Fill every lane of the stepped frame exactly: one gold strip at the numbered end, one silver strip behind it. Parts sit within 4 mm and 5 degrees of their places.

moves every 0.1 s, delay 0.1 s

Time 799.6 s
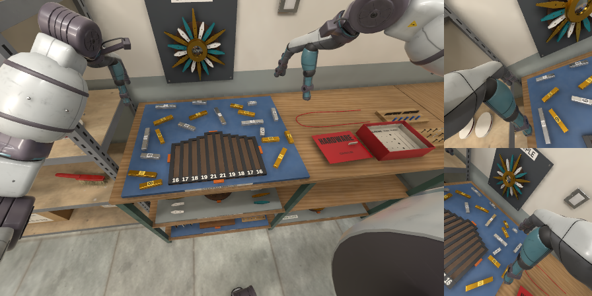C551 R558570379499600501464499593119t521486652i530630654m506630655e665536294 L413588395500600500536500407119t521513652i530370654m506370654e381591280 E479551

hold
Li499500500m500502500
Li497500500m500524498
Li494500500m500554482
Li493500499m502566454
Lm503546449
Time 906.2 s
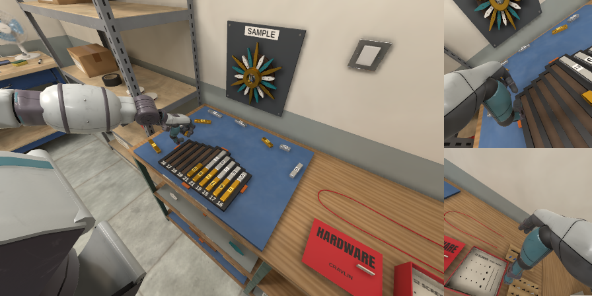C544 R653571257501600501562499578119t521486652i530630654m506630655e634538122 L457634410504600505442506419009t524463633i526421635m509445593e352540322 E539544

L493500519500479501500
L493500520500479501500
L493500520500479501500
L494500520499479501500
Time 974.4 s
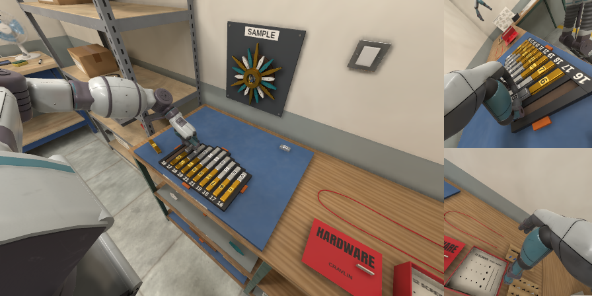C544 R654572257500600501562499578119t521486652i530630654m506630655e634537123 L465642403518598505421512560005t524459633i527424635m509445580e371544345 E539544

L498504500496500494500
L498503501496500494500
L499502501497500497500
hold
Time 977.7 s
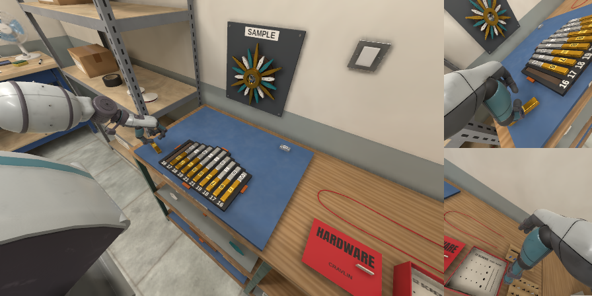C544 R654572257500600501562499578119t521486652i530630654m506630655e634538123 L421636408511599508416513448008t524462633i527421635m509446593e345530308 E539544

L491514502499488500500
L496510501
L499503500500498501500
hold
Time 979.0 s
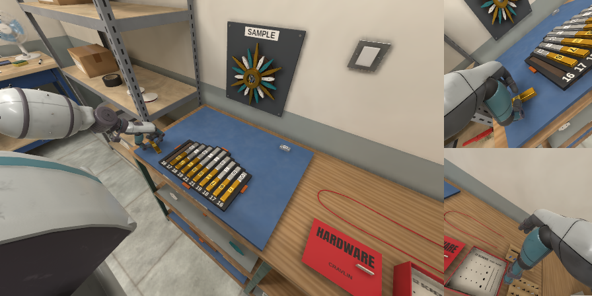C544 R654572257500600501562499578119t521486652i530630654m506630655e634538123 L418644408509599508425512435008t524462633i527421635m509446593e345529309 E539544

L500504500i500505500
L500501500i500502500
Lt500500499i500502499
Lt501498498i501504498m500500497
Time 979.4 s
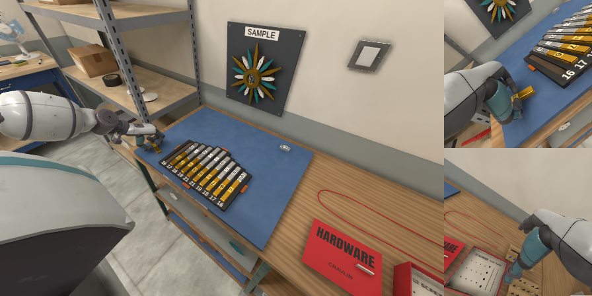C544 R654572257500600501562499578119t521486652i530630654m506630655e634537123 L418646409509599508425512435004t524459634i526424636m509446593e346530310 E539544

Lm500501496
Lt501496499i501505498m500500496
L500496499500501500500m500500496
L500488499500502500500t501495499i501505498m500500496
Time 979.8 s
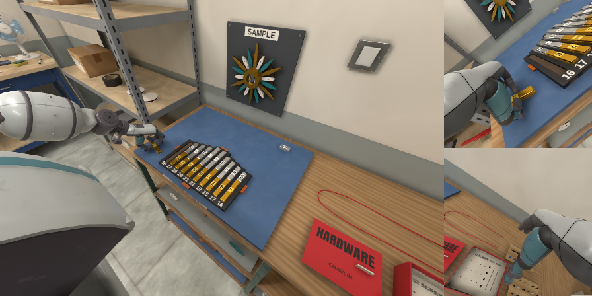C544 R654572257500600501562499578119t521486652i530630654m506630655e634537123 L418646409509599508425512435004t524460633i527425635m509446589e346530310 E539544

L502479499500506500500t501494498i501506498m500500496
L506475497500512500500m500500496
L511476495500517500500
L514482493500519500500m500500496
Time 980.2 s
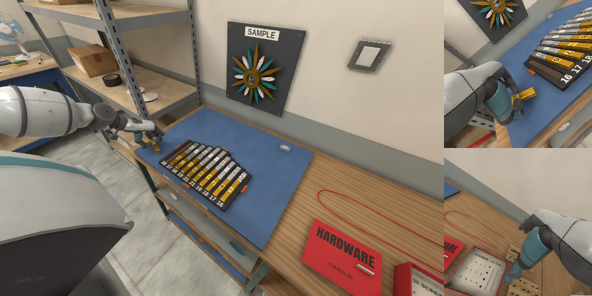C544 R654572257500600501562499578119t521486652i530630654m506630655e634537123 L419640408510599507420512442004t524460634i527425636m509446584e344529308 E539544

L515488492500520500500
L516495492499520500500
L516499492499520500500m500498498
L517501492499520500500
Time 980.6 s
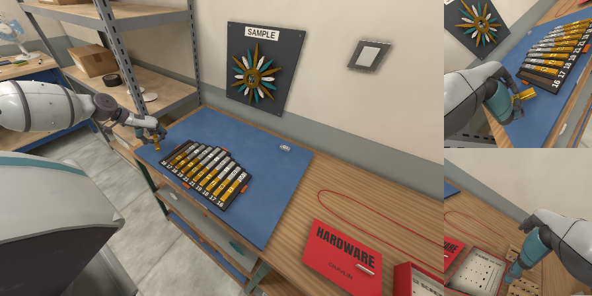C544 R654572257500600501562499578119t521486652i530630654m506630655e634537123 L425634405511599505407512465004t524460634i527426636m509446580e345533309 E539544

L517500492500520500500
L517500492500520500500
L516500492500520500500
L517500492499520500500
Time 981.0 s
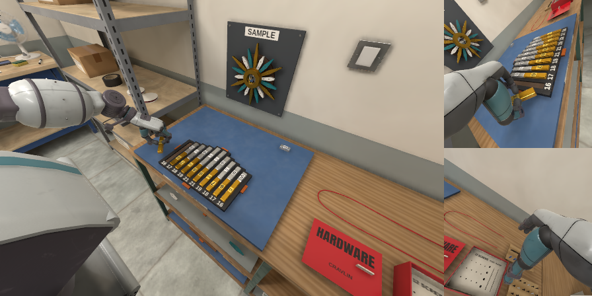C544 R654572257501600501562499578119t521486652i530630654m506630655e634537123 L431634401512599502401512493005t524460634i527426636m509444578e348535315 E539544

L516500492499520500500
L517500492499520500500
L517500492499520500500
L517500492500520500500
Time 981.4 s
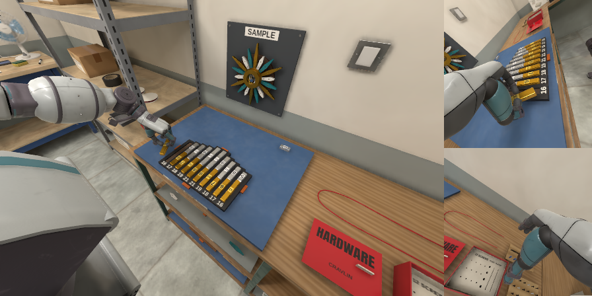C544 R654572257501600501562499578119t521486652i530630654m506630655e634537123 L438634398512599498403512520005t524460634i527426636m509444578e352538323 E539544

L516503492500520501500
L515508493500519501500
L512512494499517500500
L508514497499514500500
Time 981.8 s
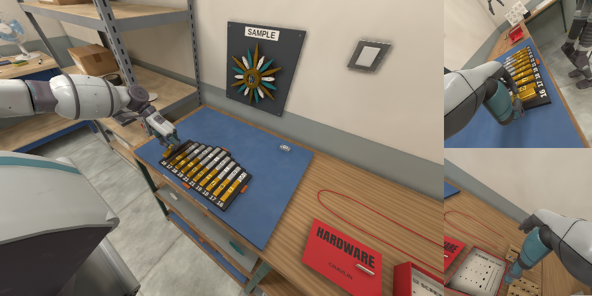C544 R654572257501600501562499578119t521486652i530630654m506630655e634537123 L444635394511599495412512546005t524460634i527426636m509444578e358540331 E539544

L504511498500509500500
L502506499
L500502499500501501500
hold
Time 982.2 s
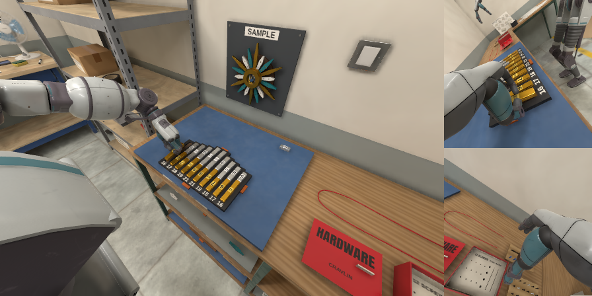C544 R654572257500600501562499578119t521486652i530630654m506630655e634537122 L446640393510599493419512558005t524460634i527426636m509444578e362541336 E539544

hold
hold
hold
hold
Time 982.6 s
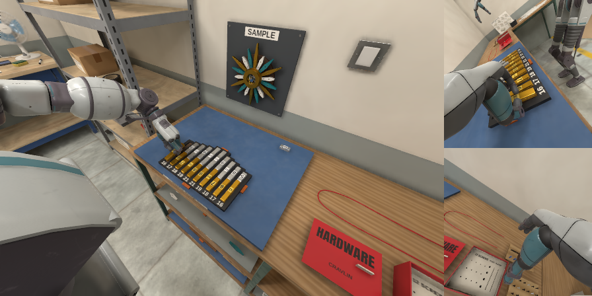C544 R654572257500600501562499578119t521486652i530630654m506630655e634537123 L446640393510599493420512558005t524460634i527426636m509444578e363542336 E539544

L500500500497501501500
L501501501495501503500
L502502502494501505500
L502502502494501505500
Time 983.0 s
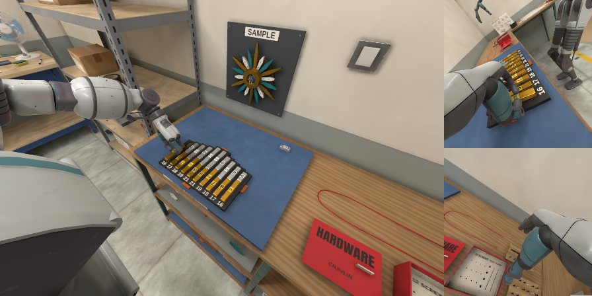C544 R654572257501600501562499578119t521486652i530630654m506630655e634537123 L447640393507599489420512558005t524460634i527426636m509444578e364542338 E539544

L501503501495500504500
L500503500
L500504500499500501500
L500504500
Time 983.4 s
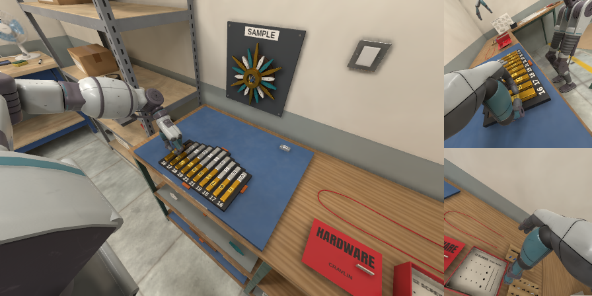C544 R654572257500600501562499578119t521486652i530630654m506630655e634537122 L447641393503599483419512558005t524460634i527426636m509444578e367543341 E539544

L500506500
L500505500
L500504500
hold
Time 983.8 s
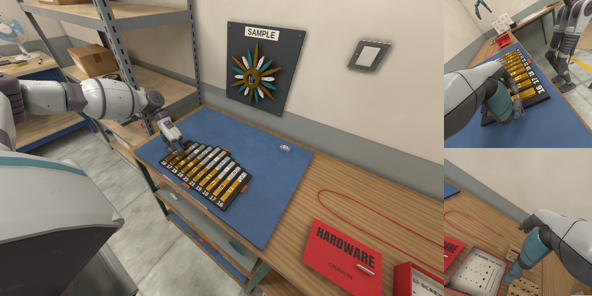C544 R654572257500600501562499578119t521486652i530630654m506630655e634537122 L447643393502598483419512558005t524460634i527426636m509444578e368544342 E539544

hold
hold
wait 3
L500501500t500497499i500503499
Lt499500500i500501500
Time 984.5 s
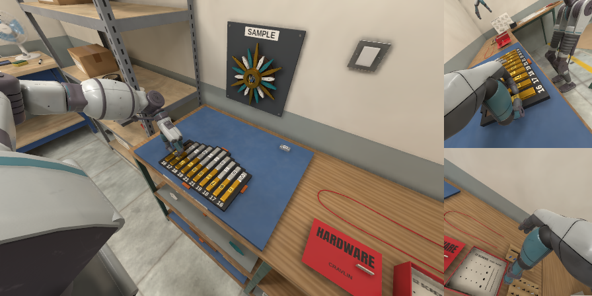C544 R654572257500600501562499578119t521486652i530630654m506630655e634537123 L447644393502599483419512558005t524460634i527425636m509444578e368544342 E539544

L500500500t500501500i500499500
L500497500
L501489500500499500500t500502500i500498500
L504482500500497500500t500503500i499496500m500501505
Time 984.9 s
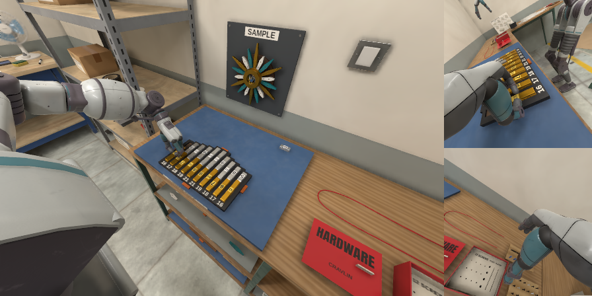C544 R654572257500600501562499578119t521486652i530630654m506630655e634537123 L447644393502599483419512558006t524461634i527425636m509444578e368544342 E539544

L515478501500492500500t500502500m500502509
L528480502501487500500i500498499m500502509
L543486504501483499500m500500507
L551495505501482499500t500499500m500500505
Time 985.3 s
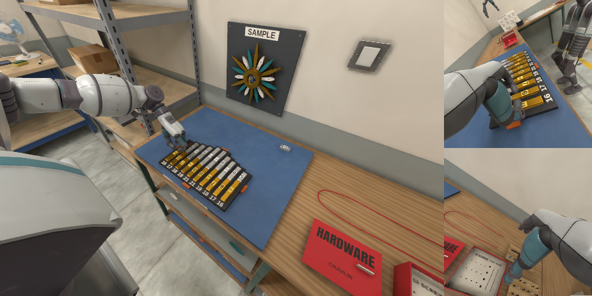C544 R654572257501600501562499578119t521486652i530630654m506630655e634537123 L452636394504599484414511550009t524463634i526421636m509446587e367543340 E539544

L556500505501481499500m500500504
L558501505502481499500
L558500504502481498500
L558500504502482498500e513500513
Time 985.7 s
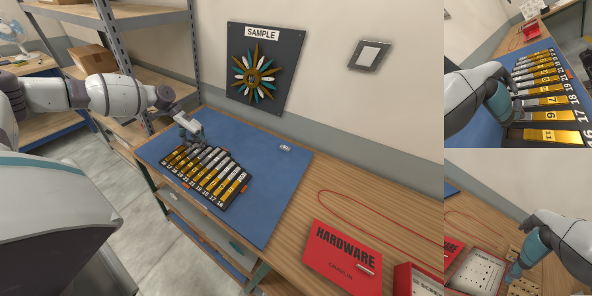C544 R654572257500600501562499578119t521486652i530630654m506630655e634537122 L474635396508599487404511527008t524462634i526421635m509446592e370544343 E539544

L557500504503481499500e517501515
L560499505503481499500e520501517
L561499504502481499500
L558501504502481499500
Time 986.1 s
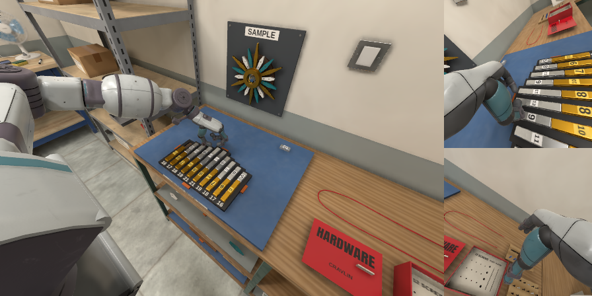C544 R654571257501600501562499578119t521486652i530630654m506630655e634537123 L497634398511599492401511502008t524462634i526421635m509446592e377544350 E539544

L555501504503482500500
L553500504503483500500
L551500503502484500500
L550500503502484499500
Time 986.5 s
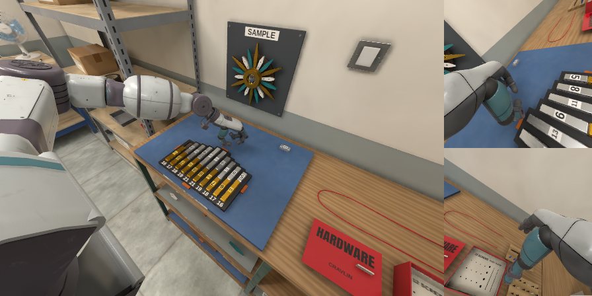C544 R654572257501600501562499578119t521486652i530630654m506630655e634537123 L519635400512599496403511478008t524462634i526421635m509446592e388545358 E539544

L550500504503484499500e533516517
L553501505503483500500e538524517
L556502505502482501500
L559499505502481500500
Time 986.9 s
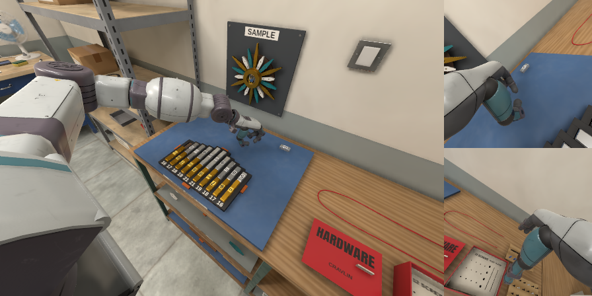C544 R654572257500600501563499578119t521486652i530630654m506630655e634537123 L539634401512599501410511457008t524462634i526421635m509446592e402550365 E539544

L559500505503481500500
L559502505503481501500
L558503505503481501500e565517512
L553509504502481501500e565517509
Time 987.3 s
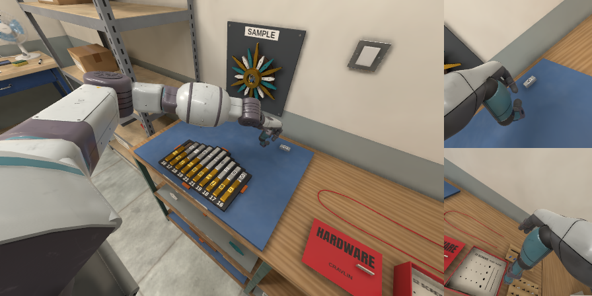C544 R654572257501600501563499578119t521486652i530630654m506630655e634537123 L562634404511599505424512436008t524462634i526421635m509446592e423558372 E539544

L545514503502482501500e558517504
L531518502502485502500
L518513502502490501500
L506509501
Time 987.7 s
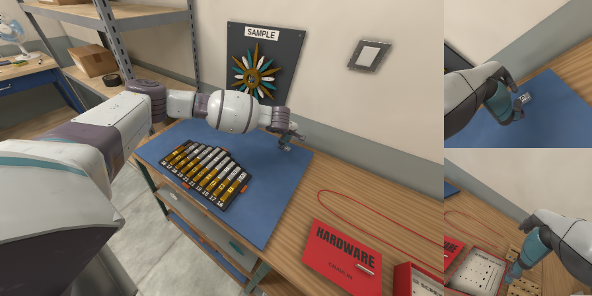C544 R654572257501600501562499578119t521486652i530630654m506630655e634537123 L580639405507599509441511420008t524462634i526421635m509446592e446564374 E539544

L501504500
hold
hold
hold
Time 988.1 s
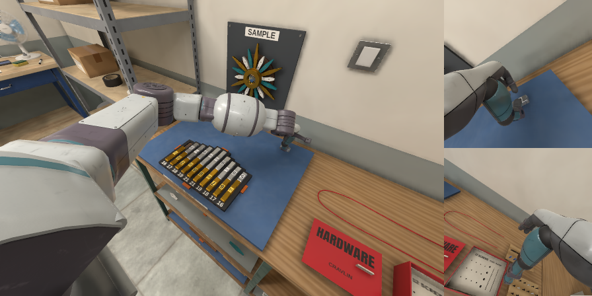C544 R654572258501600501562499578119t521486652i530630654m506630655e634537123 L582641405507599510444512418008t524462634i526421635m509446592e449566374 E539544

hold
hold
hold
L500506500
L500511500
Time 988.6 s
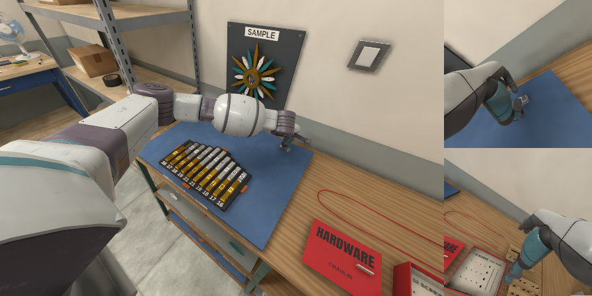C544 R654572258500600501562499578119t521486652i530630654m506630655e634537123 L582641405507599510444512418008t524462634i526421635m509446592e449566374 E539544

L500514500
L501511501t500499500i500502500
L501508500t500496500i500505500
L500504500
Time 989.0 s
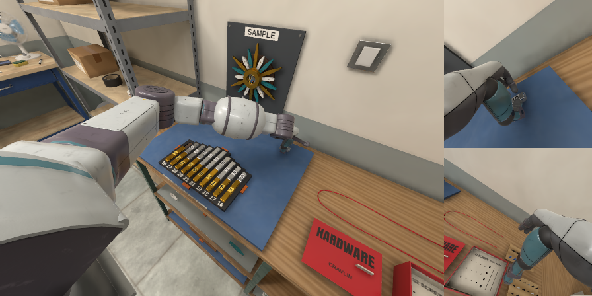C544 R654572257500600501562499578119t521486652i530630654m506630655e634537123 L582645406506599510444512418008t524462634i527421635m509446592e450569373 E539544

Lt500500499i501505500
Li500501499
Lt500498498i500502498m500500499
L500501500t500495498i500503498m500501496
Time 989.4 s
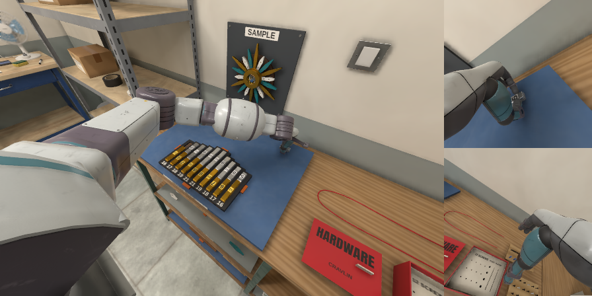C544 R654572258500600501562499578119t521486652i530630654m506630655e634537123 L582646406507599510444512418005t524461633i527426636m509446592e450569373 E539544

Li501504498
L499495500500501500500t501494498i501505498m500500496
L498487500500502500500m500500496
L491479501500506500500m500500496e485485504
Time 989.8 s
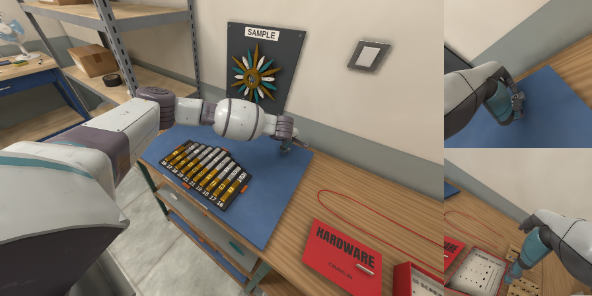C544 R654572258500600501562499578119t521486652i530630654m506630655e634537123 L582646406506599510444512418004t524460633i527425635m509447588e450569373 E539544

L479476500500512500500m500500496e469479503
L463478502500516500500e452477500
L451480503500519500500m500500496e441477496
L443488503499520500500e437478492
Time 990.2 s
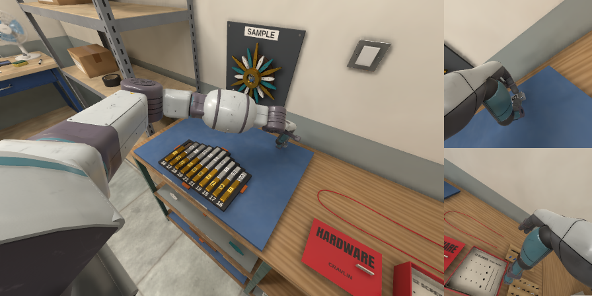C544 R654572257500600501562499578119t521486652i530630654m506630655e634538123 L574637406508599510433512427004t524460633i527425635m509446583e438562374 E539544

L441495503499520500500e437481488
L443498503499520499500m500499498e443480486
L443501503499520500500
L444500503499520500500
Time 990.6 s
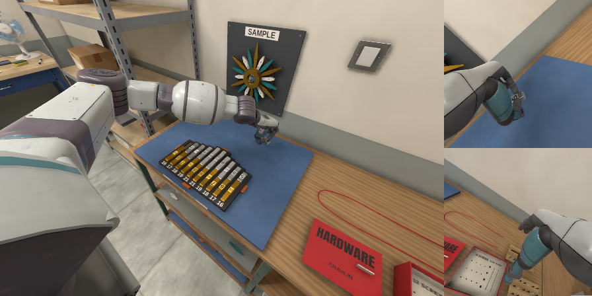C544 R654572257500600501562499578119t521486652i530630654m506630655e634538122 L552634407510599508416512448004t524460633i527425635m509446580e415554370 E539544

L446499503499519500500m500499499
L448500503499518500500
L450500503499517500500
L451501503499517500500
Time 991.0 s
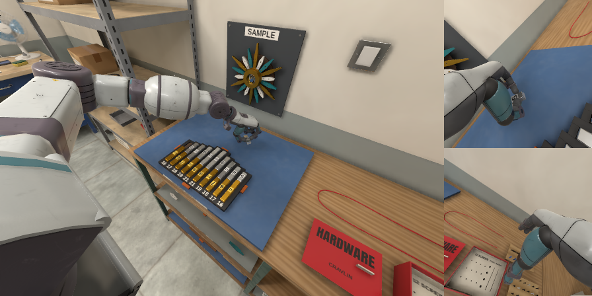C544 R654572257500600501562499578119t521486652i530630654m506630655e634538123 L531634407511599505405512472005t524460633i527425635m509445578e397548363 E539544

L449501502499518500500
L445500503499519500500
L443500503499520500500
L442500503499520500500
